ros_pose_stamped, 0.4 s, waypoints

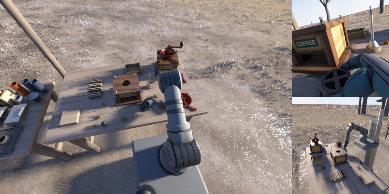R 443 58 812, 4 85 -53, 100 -4 1, 51, tips 12 8 105, 18 71 105, 3 73 105. Base. Head -11 54. Camera 12 144 1526, 57 -12 -81, -20 -98 0
pose: {position: {x: 0.4427, y: 0.0580, z: 0.8122}, orientation: {x: -0.628, y: -0.607, z: -0.354, w: 0.333}}
gripper: {position: 0.0513}
thumb: {thumb_x: 0.0122, thumb_y: 0.0077, thumb_z: 0.1047}
index: {index_x: 0.0178, index_y: 0.0709, index_z: 0.1054}
middle: {middle_x: 0.0032, middle_y: 0.0725, middle_z: 0.1053}
base: {forward: 0.0000, left: 0.0000, turn_left: 0.000}
head: {pan: -0.200, tilt: 0.948}

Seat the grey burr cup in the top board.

pose: {position: {x: 0.4449, y: 0.0524, z: 0.8411}, orientation: {x: -0.648, y: -0.619, z: -0.323, w: 0.305}}
gripper: {position: 0.0367}
thumb: {thumb_x: 0.0160, thumb_y: 0.0455, thumb_z: 0.0946}
index: {index_x: 0.0170, index_y: 0.0452, index_z: 0.1004}
middle: {middle_x: 0.0039, middle_y: 0.0556, middle_z: 0.1021}
base: {forward: 0.0000, left: -0.0001, turn_left: 0.000}
head: {pan: -0.200, tilt: 0.945}
